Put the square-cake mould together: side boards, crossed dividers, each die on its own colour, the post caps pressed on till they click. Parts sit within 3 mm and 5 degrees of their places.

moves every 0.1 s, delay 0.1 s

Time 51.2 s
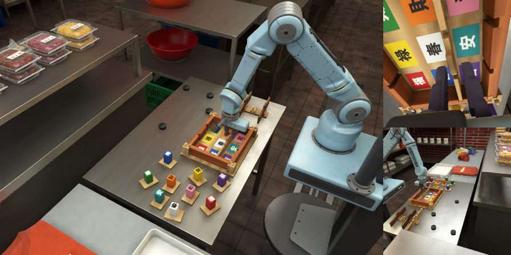C542 R535716487499600500587500451018e568591471

R506469529
R510483543500499500500
R511492552
R511495552500499499500
R511498552500499499500
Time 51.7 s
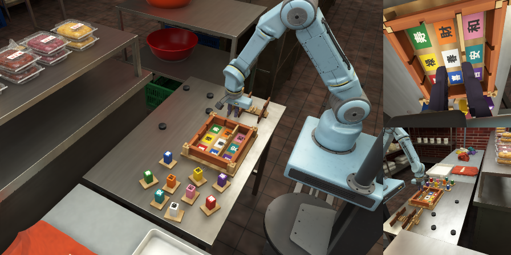C542 R540706510500600500588500452018e575586483

R512500553500499500500
R512501553500499500500
R511503552e505508536
R511506552501499500500
R511507550
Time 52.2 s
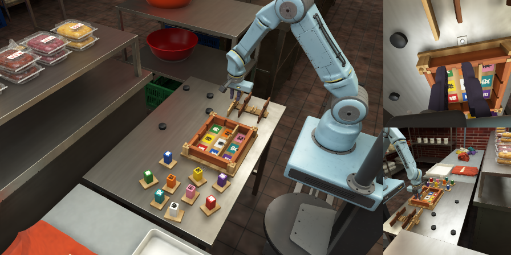C542 R546707539500600500589500454018e577590502

R509509543500499500500
R507510536
R505511524500499500500
R503511513
R502507506
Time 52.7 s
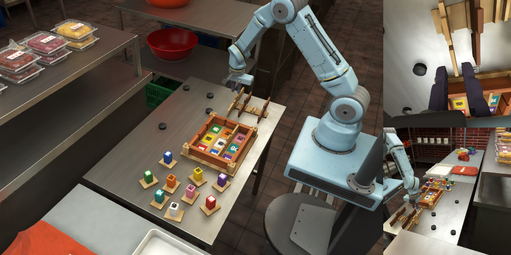C542 R549712556500600500589500455018e577597515

hold
hold
hold
R502504506
R505510512500501500500
R507517515
